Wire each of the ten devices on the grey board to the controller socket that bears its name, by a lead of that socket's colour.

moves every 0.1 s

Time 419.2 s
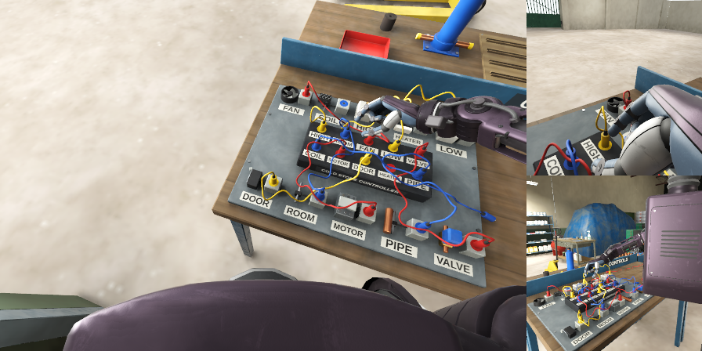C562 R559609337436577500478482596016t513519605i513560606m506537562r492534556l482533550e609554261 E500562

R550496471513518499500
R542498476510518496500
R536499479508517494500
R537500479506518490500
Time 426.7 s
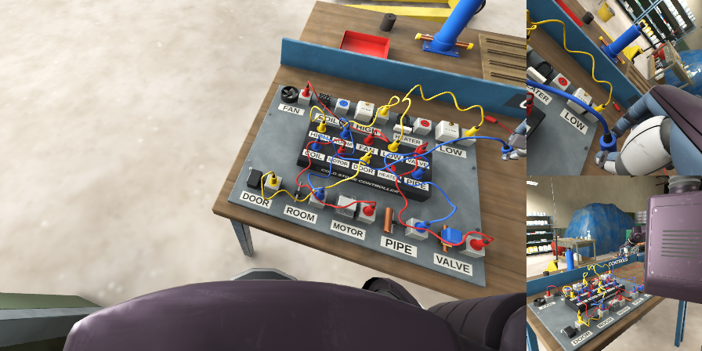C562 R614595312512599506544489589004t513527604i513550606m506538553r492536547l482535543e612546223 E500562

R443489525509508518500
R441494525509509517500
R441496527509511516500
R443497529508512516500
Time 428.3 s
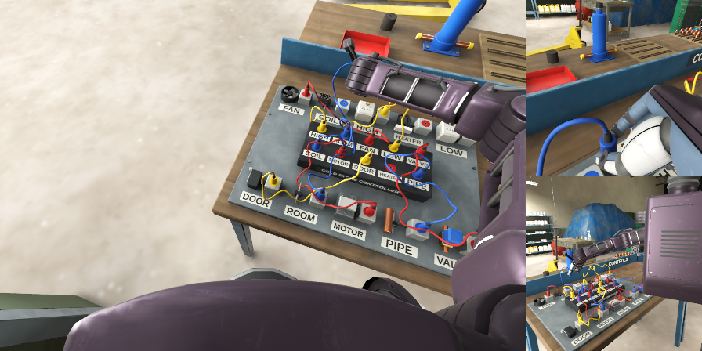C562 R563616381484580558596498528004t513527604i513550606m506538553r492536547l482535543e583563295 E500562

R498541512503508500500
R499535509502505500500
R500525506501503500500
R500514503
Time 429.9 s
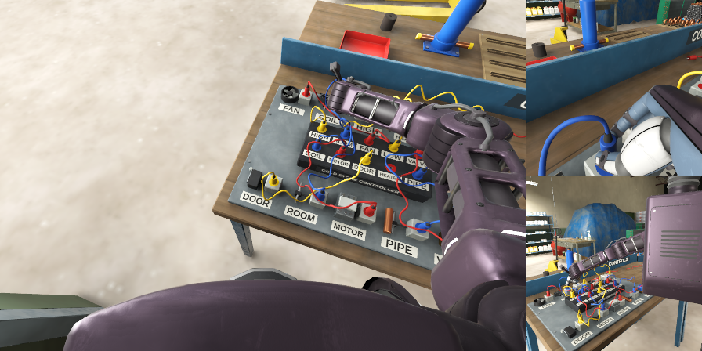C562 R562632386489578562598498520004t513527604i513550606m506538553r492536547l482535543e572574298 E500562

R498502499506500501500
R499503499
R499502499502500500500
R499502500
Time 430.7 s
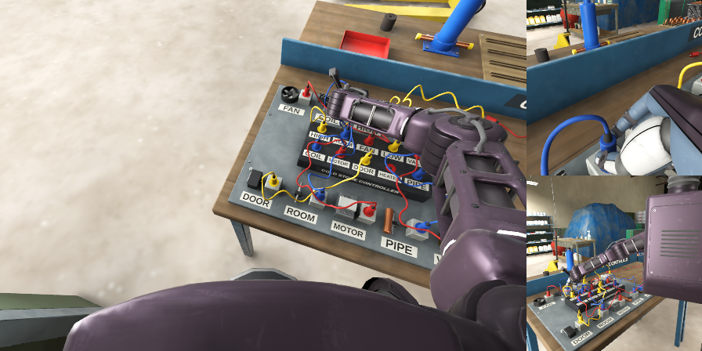C562 R562635386489574566598497520004t513527604i513550606m506538553r492536547l482535543e571575298 E500562

hold
hold
R500501499t501518493i503482492
R500501499500500501500t501523491i504478490
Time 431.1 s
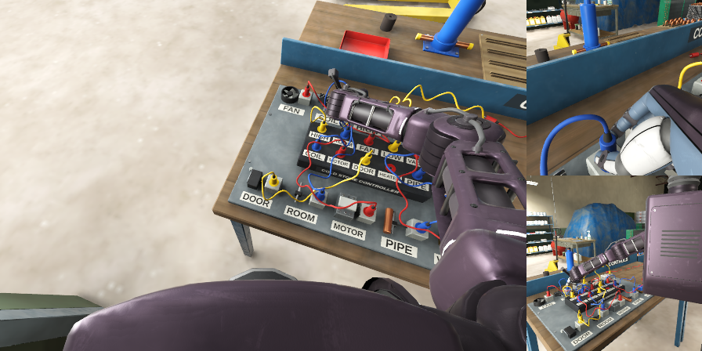C562 R562635386489574566598497520004t513527604i513550605m506538553r492536547l482535543e571575298 E500562

R500502498i504477490
R500503498500500499500
R500504499e499508497
R499505499e498510497
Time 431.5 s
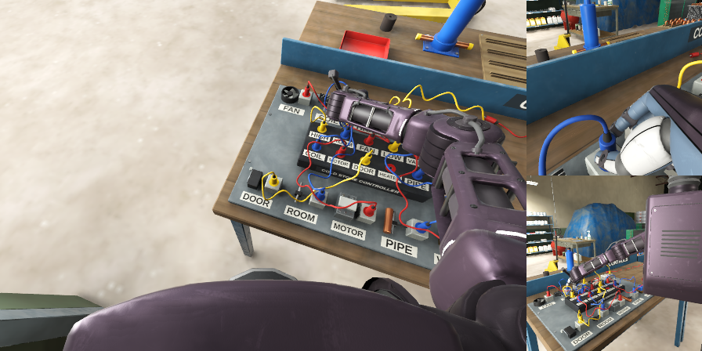C562 R562635386489574567598497520003t513527604i515549606m506538553r492536547l482535543e571576298 E500562

R500504499500500499500
hold
hold
R501504499498500503500t502524490i503478489
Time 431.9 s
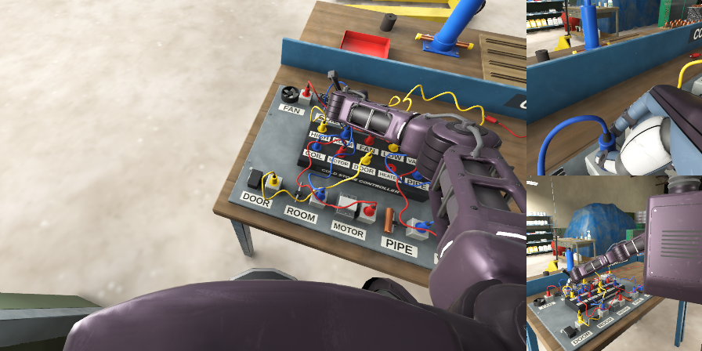C562 R562635386490574567598496520003t513527604i515549606m506538553r492536547l482535543e571577297 E500562

R501504499498500506500i503477489
R501504499
R499505499
hold
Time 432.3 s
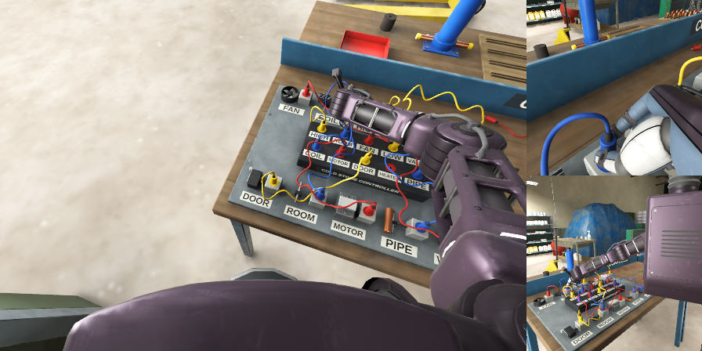C562 R563636386486574566598501520003t514528604i513549605m506538553r492536547l482535543e572577297 E500562

R498506499
R498506499499500499500
hold
R498505499
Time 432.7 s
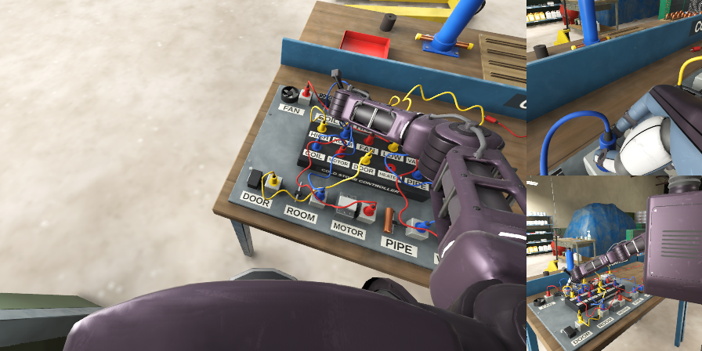C562 R563636386487574566598500520003t515528604i513549605m506538553r492536547l482535543e572578297 E500562

hold
R498504499t499518493i503482492
R498501499500500500500t500506498i501494498
R499498499t500499500i499501500
R500497500t500497500i498503500
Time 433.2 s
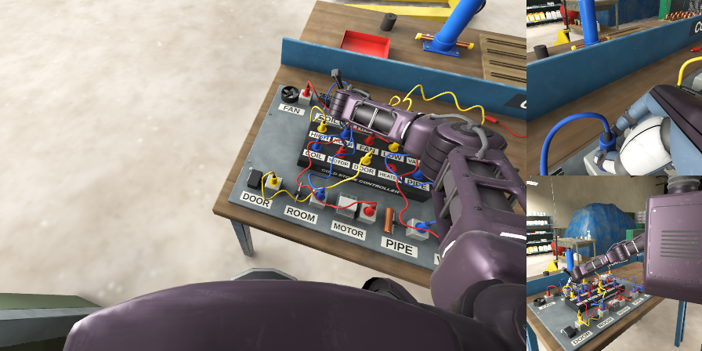C562 R563635386487574566598500520006t515526604i513551606m506538553r492536547l482535543e572577296 E500562

R499497499t500495500i498504500
R499493496t499494500i499506499m500498503r500499503l500499503
R499489494t498497500m500499503
R499488493i500502500m500499506r500498506l501498505
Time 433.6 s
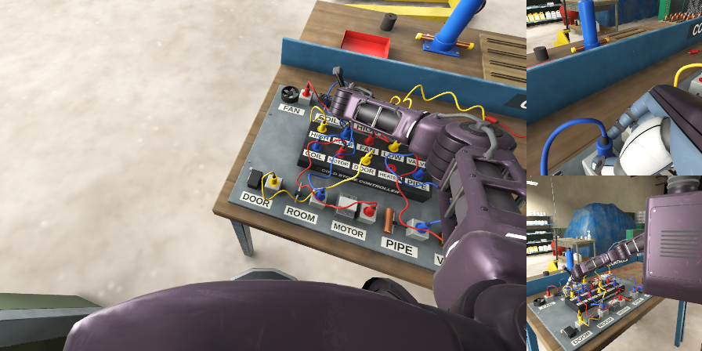C562 R563632384486574566598500520013t514521604i512557605m506537556r492535549l481534545e574576296 E500562

R498490494m500500503r500499503l500499502
R499494496
Rm499500502r500500502l500500501
hold
hold
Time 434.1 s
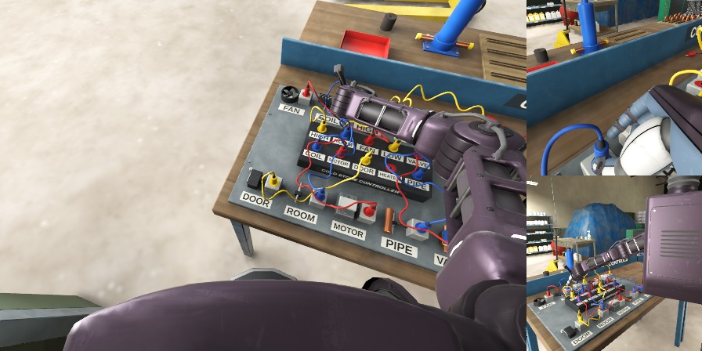C562 R563631383486574566598500520012t513522604i513557606m505536560r492534553l482533548e576575295 E500562

R499500503m500500502r500500502l501500501
R500500507501500499500t500505500i501494500m500500503l501500502
R500499506
Ri501493500
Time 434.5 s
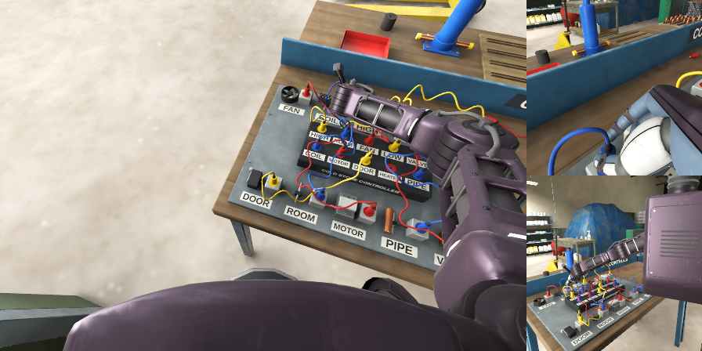C562 R563631385487574567598499520006t513525604i513552606m505536562r492534555l482533550e574575296 E500562

R499499499500500500500t499504500i500493500
Rt499504500i500494500
Rt500504500i501493499
R499499499t500501500i500496499
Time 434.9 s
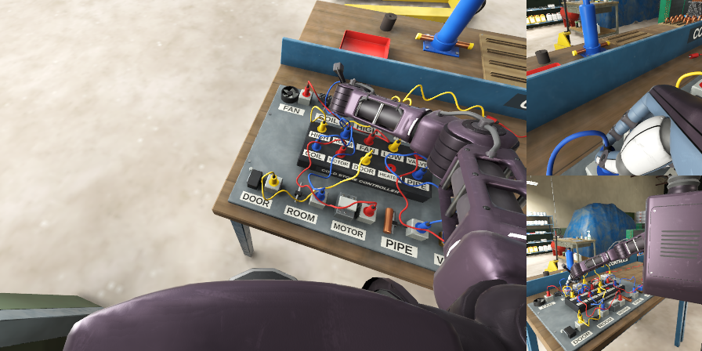C562 R563631386487574566598499520001t513528605i514546606m505536563r492534555l482533550e574575296 E500562

Rt501505498i501493497m500500499r500500499
Rt500507497i501492497m500500497r500500497l500500498
R499501499
R498502499t500505499i500496499m500500497l500500498
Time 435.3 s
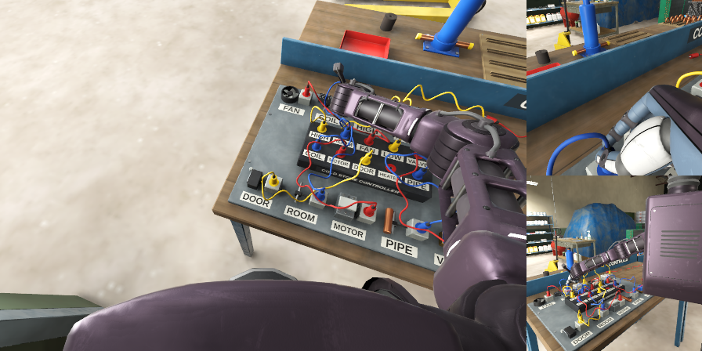C562 R563631386487573567598499520000t513529604i514544605m505536560r492534553l482533548e574575296 E500562

Rm500500497r500500498l500500498
R498502500t500506499i501495499
R498502500t500507498i501494498m500500498r500501498l500501498
Rt500508497i501493497m500500498r500501498
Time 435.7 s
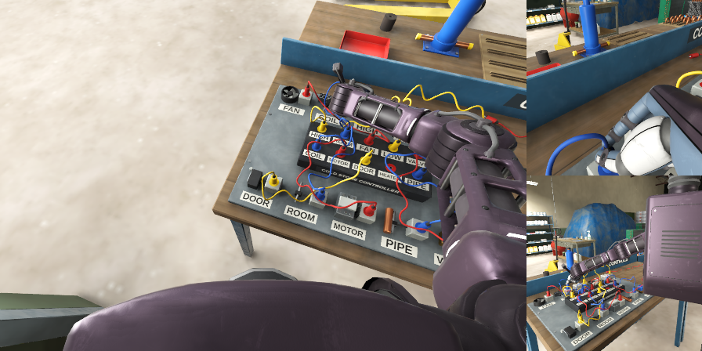C562 R563631386487573567598499520000t513529604i514544606m505536557r492534551l482534546e574576296 E500562

Rt500510497i501491497m500500497l500501498
R499505499t501511497i502489496r500500498
R500508499m500500498l500501498
R499511499m500501498r499501498
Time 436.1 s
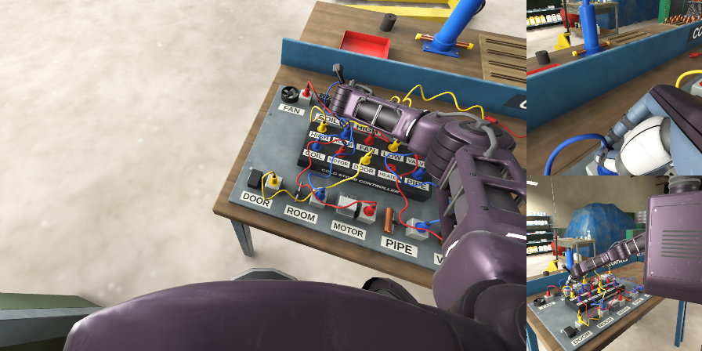C562 R563631386487573567598499520000t514528605i515543605m505537554r492534549l482535544e574576297 E500562

R498513499
hold
hold
hold
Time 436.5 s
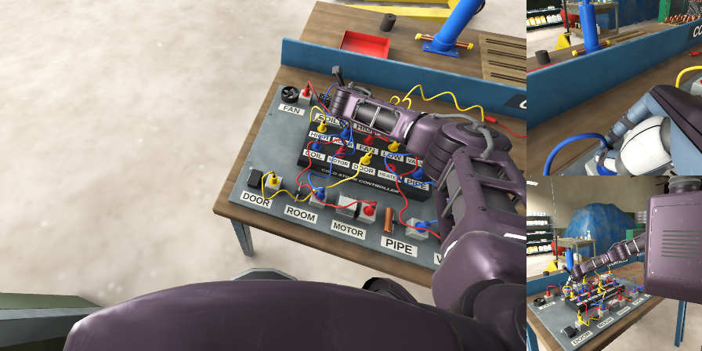C562 R563632386487573567598499520000t514529605i515543605m505538553r491535548l482535543e573577297 E500562

hold
R499503499t499510497i500492497
R499498499500500500500t499502499i499501499m500499504r500500501l500500501e503496500
R499497500t499494500i498512500m500500505r500499505l500499503
R499497498501500499500t499491500i498515500m500499506r500499504l501498506
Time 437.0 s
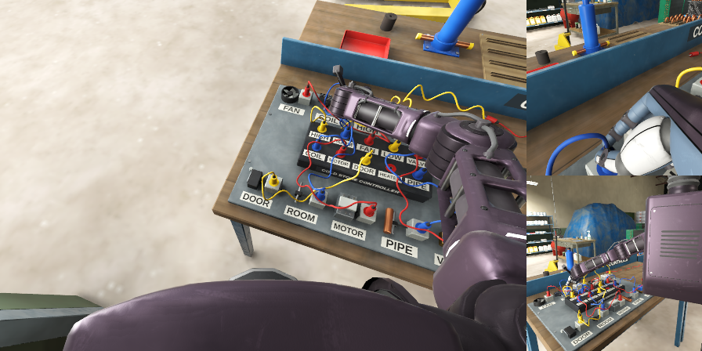C562 R563632385487573567598499520001t513528604i514546605m505537556r491535549l482535544e574576296 E500562

R500490493t500490500i499516500m500500503
R502480487t500494500i500508500m500500502r500500502
R506467488t500498500i500502500m500500502
R510458491r500500502l500500501e523477492
